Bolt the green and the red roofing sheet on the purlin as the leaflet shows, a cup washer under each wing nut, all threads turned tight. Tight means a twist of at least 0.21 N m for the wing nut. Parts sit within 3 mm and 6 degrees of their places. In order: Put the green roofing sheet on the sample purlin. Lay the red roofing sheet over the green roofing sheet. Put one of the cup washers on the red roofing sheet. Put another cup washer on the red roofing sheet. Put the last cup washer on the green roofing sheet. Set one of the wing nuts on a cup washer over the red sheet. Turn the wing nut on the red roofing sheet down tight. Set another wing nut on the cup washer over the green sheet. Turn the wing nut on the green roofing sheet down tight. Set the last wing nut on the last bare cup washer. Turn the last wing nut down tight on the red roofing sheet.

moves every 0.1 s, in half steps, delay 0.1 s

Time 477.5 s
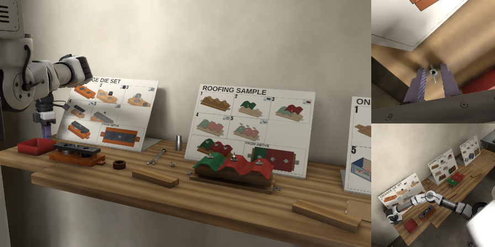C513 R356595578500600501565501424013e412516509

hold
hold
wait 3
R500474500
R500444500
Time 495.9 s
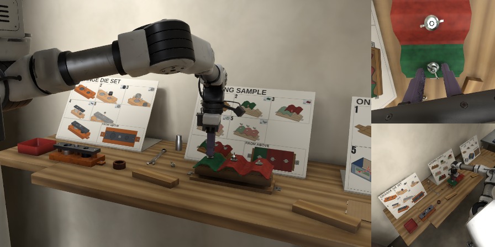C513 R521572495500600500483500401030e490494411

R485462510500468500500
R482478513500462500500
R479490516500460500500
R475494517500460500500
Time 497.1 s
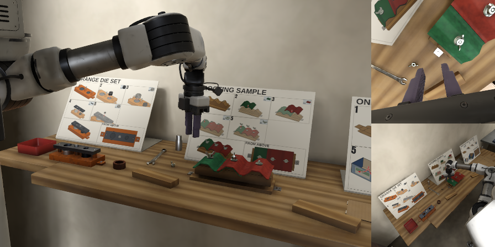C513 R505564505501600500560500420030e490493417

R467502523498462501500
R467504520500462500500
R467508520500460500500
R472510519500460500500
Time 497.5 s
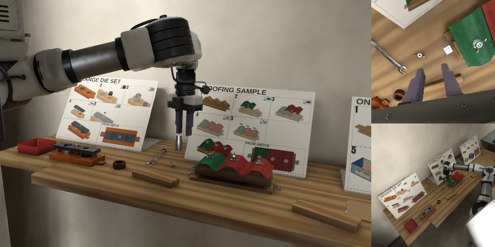C513 R498564510500600500580500440030e490494421

R475514517500462500500
R479520513500462500500
R484524512501462502500
R488526508501462502500
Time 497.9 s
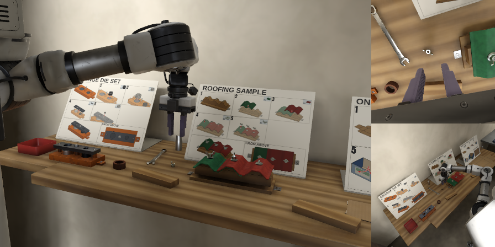C513 R492568513500600500594500465030e491497424

R491528505500460500500
R493530504500460500500
R495534504500462500500
R497536503500462500500
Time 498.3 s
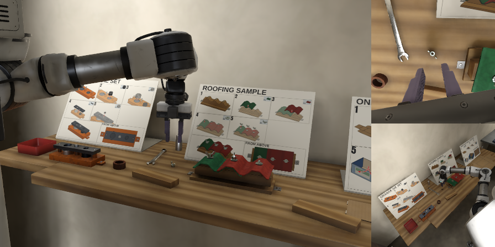C513 R491574514500600500600500494030e492502425

R500538500502462499500
R500540500503462500500
R502540499501462502500
R500540500500462500500
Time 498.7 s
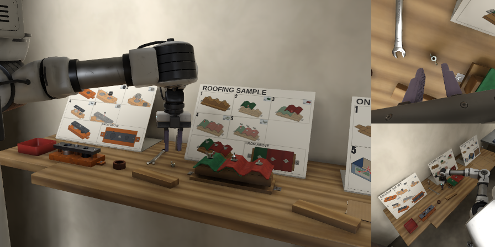C513 R491582515500600500598500522030e493507425

R500534500500466500500
R500520500500480500500
hold
hold
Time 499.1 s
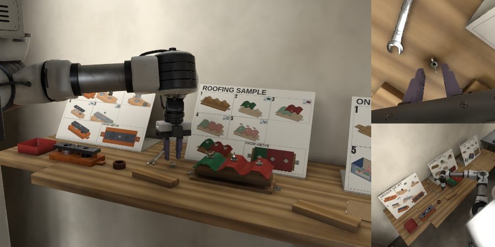C513 R491588515500600500591500541030e493510426

hold
R500502500
R501508502
R501512502
R501512502500498500500
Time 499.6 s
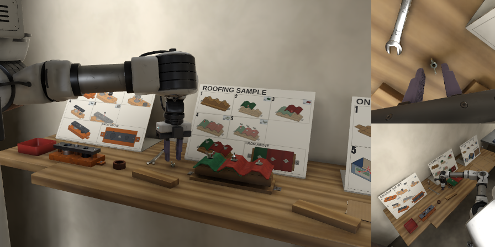C513 R491589515500600500592500540030e493510426

R501512502
R500512503
R498512501
R500510500
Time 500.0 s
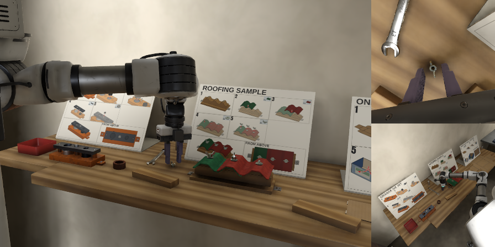C513 R491592515500600500591500541030e493512427

R500510500
R500512500
R500512500
R500512500
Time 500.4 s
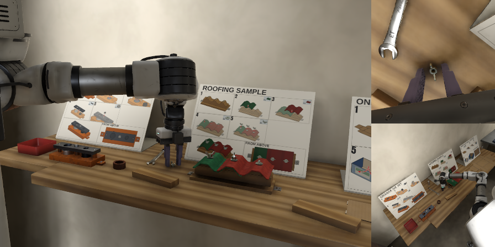C513 R491594515500600500591500541030e493513427

R500512500
R500512500
R500500500
hold
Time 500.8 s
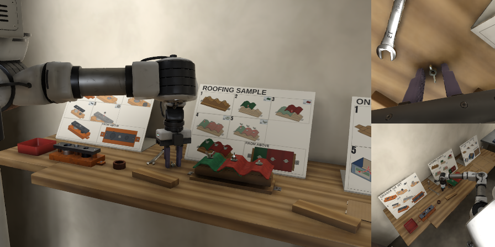C513 R491595515500600500591500541030e493513427

hold
hold
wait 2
R500500500500500500470
hold
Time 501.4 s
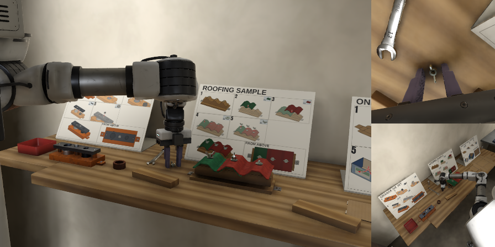C513 R491595515500600500591500541030e493513427

hold
hold
hold
hold
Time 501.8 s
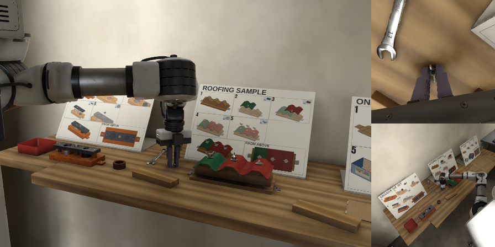C513 R491595515500600500591500541012e493513427

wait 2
R500474500
R500444500
R502416499
R503404497
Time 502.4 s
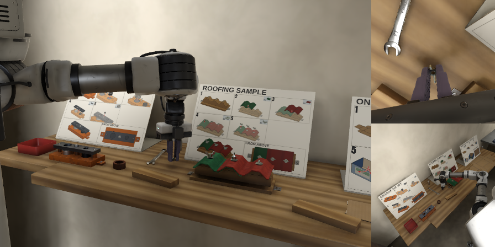C513 R491585515500600500591499541012e493508426

R516402491
R535412483
R560436469
R580460457
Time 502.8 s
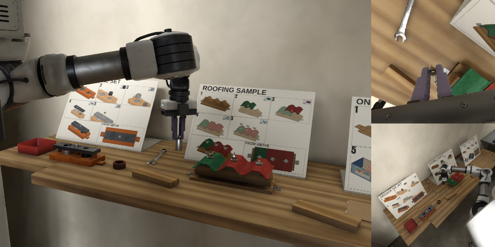C513 R500565510500600500591500541012e491499421

R590480451
R593492451
R591498450
R591500450
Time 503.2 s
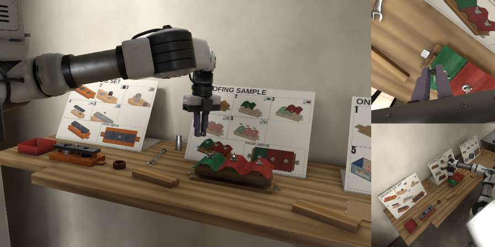C513 R517564501500600500591500541012e491499414

R593500451
R593502451
R593504451
R591506450
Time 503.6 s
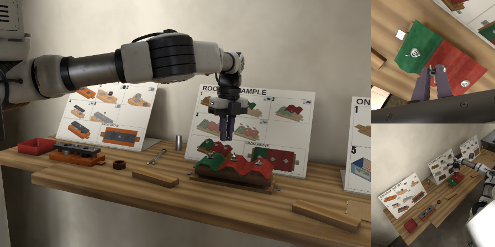C513 R537564490500600500591500541012e492502412

R590506451
R585510455
R565518468
R541526480
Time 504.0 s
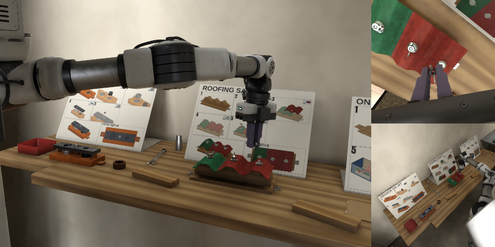C513 R554566481499600500591501541012e492506414

R521518490
hold
R500500500
hold
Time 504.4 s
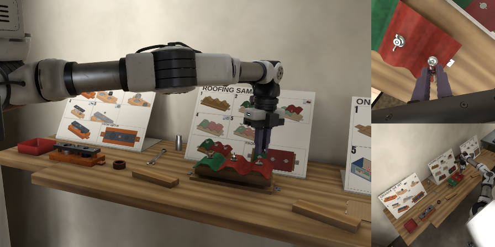C513 R556569479500600500591500541012e493507415

R500502500
R498506501
R498508501
R498510501
R500512503
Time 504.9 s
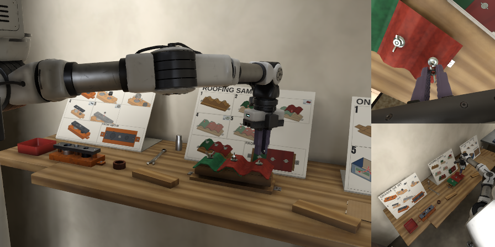C513 R556570480500600500591500541012e493508415

R500512503
R498512501
R498510501
R500510500
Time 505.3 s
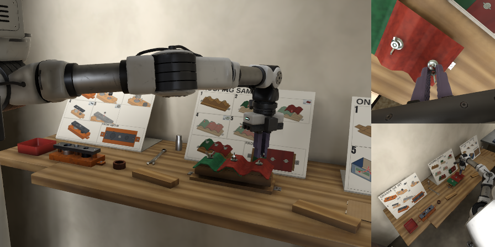C513 R556572480500600500591500541012e493509415

R500510500
R500512500
R500512500
R500512500
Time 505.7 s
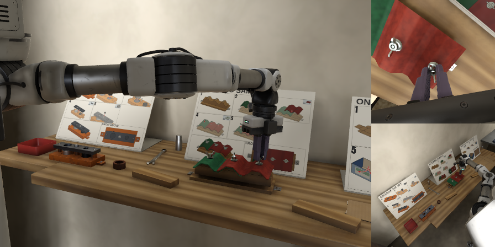C513 R556575480500600500591500541012e493510415

R500512500
R500500500
hold
hold
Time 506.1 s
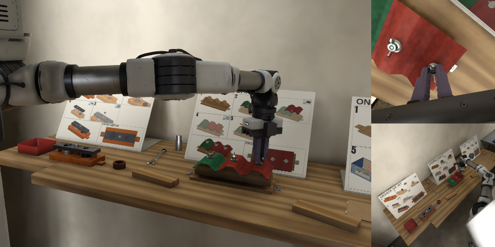C513 R556575480500600500591500541012e493510415

hold
hold
hold
R501500502500546500500
R503500500500594500500
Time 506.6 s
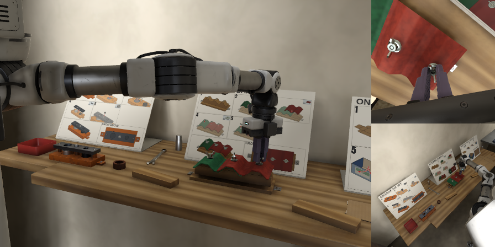C513 R556575480500600500595500530012e493510415

R503500500500614500500
R503500500499614498500
R503500500499616498500
R503500500499608498500
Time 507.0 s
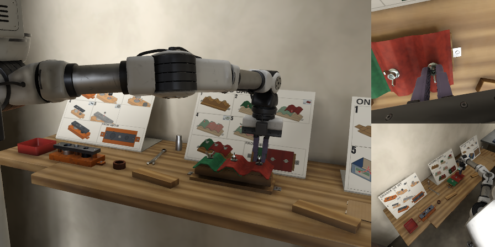C513 R556575480500600500586500450012e493509416

R503498500499570498500
R503496500
hold
hold
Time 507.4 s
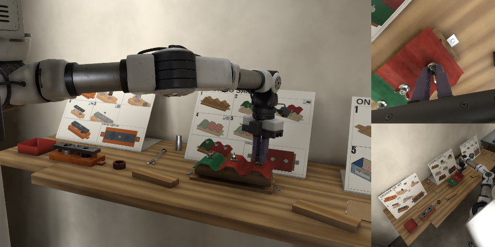C513 R556575480500600500567500426012e493508416

R500500500500500500500
hold
hold
hold
R500500500500500500518
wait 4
R500500500
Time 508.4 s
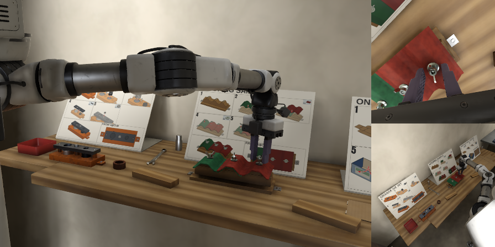C513 R556575480500600500567500426030e493508416

R508498503500498500500
R530496513502492499500
R546494513502488499500
R549496489500486500500
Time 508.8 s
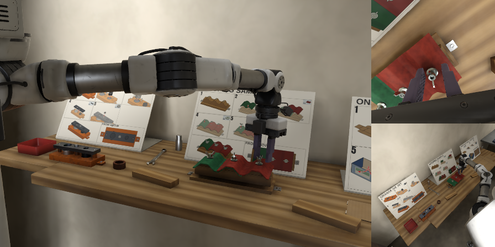C513 R562574482500600500572500430030e493510422

R534498466500486500500
R505500454500486497500
R478500456499484498500
R460500466500484500500
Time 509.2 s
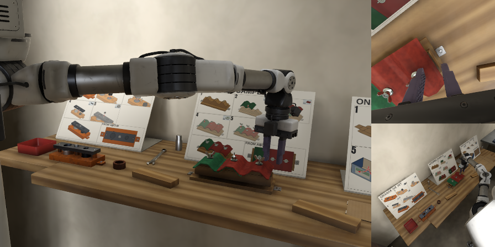C513 R563574475500600500578500437030e493510417

R456500483500486500500
R461500516500486500500
R474502541498484501500
R496502554500484503500
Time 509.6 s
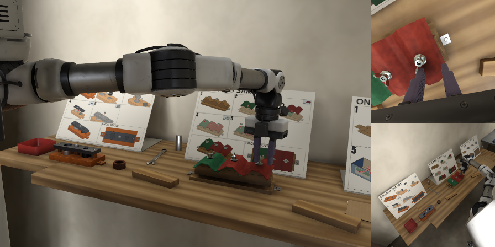C513 R556574476501600500584499446030e492508411

R521502548501484502500
R543500537500484500500
R547500515500486500500
R538500483502486499500
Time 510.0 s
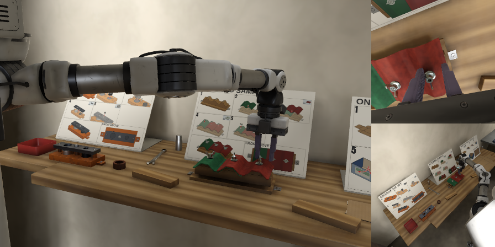C513 R562575483499600500590500456031e493511426

R523500459502486499500
R504500449499486498500
R483500456499486498500
R462500472500486500500
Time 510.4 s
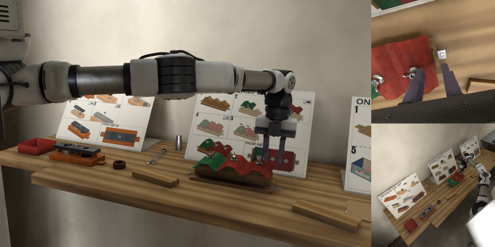C513 R564575474500600500594500465030e493510418

R453500498500486500500
R464500526500484500500
R482502547500484503500
R497500558500484503500
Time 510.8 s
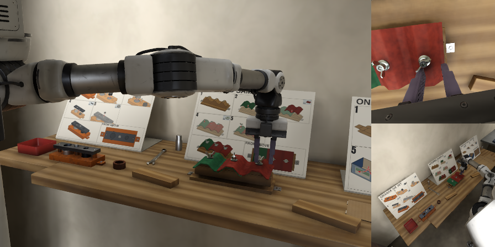C513 R557575477500600500597499476030e493509414

R516500555501486502500
R540500534502486499500
R548502503502486499500
R534500476502486499500
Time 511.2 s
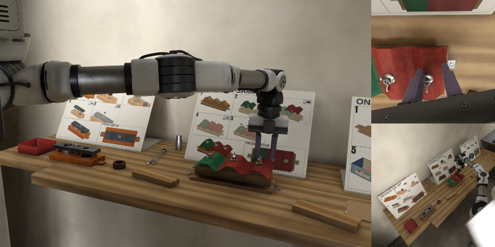C513 R563575484500600500599500487031e493512428

R516500454500486500500
R500500445499484498500
R482500452499484498500
R460500479500486500500
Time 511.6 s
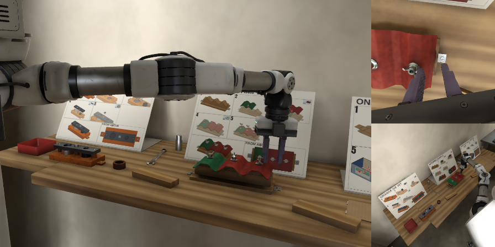C513 R564575475500600500600500497030e493511418

R451500508500486500500
R464500534500484500500
R486500551501484502500
R506500559501486502500
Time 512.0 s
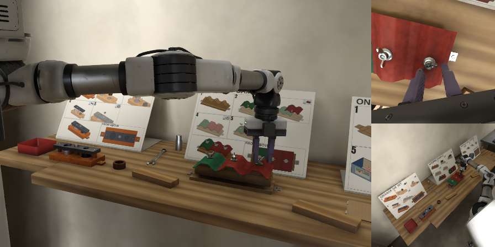C513 R557575480500600500600500508030e493510416

R524500548500486500500
R541500520500486500500
R546500492500486500500
R533502468500486500500
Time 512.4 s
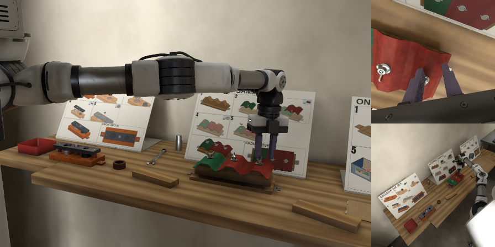C513 R563575485500600500598500519030e493513429

R513502457502484499500
R494502450500486497500
R476500460499486498500
R458500489500484500500
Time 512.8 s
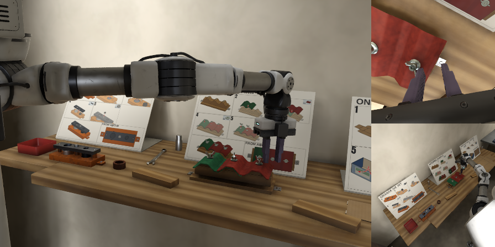C513 R563575477501600500596499529029e493511419

R455500515500484500500
R463500537498486501500
R481500548500486503500
R505500554500484503500
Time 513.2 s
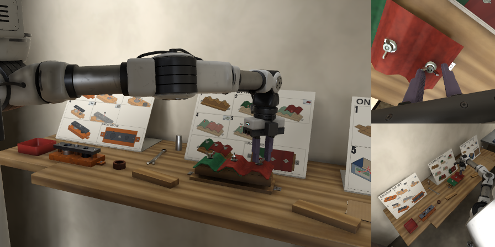C513 R556575483501600500592500540030e493510418

R527502540501486502500
R539502511503486500500
R542500485502486499500
R537500463499486498500
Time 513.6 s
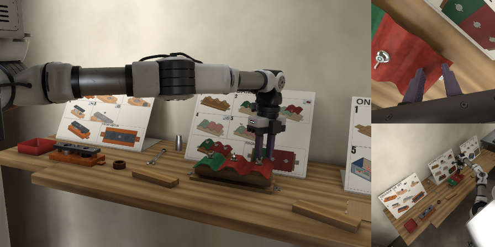C513 R563575486500600500587500549031e493513428

R519500455500486500500
R489502454500486500500
R464500470500484500500
R456500501500484500500
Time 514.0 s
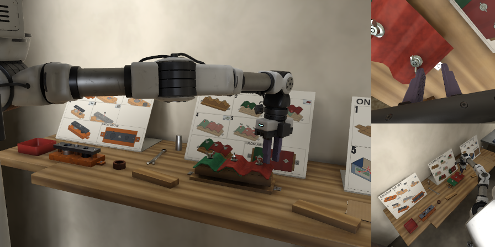C513 R561575478500600500580500560030e493512419

R463500521500488500500
R473500518
R484500506
hold
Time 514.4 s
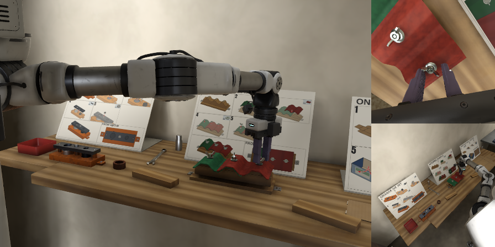C513 R556575480501600500578499563030e493511415

R497500500
hold
R500500500
R500500500500498500470
R500500500
hold
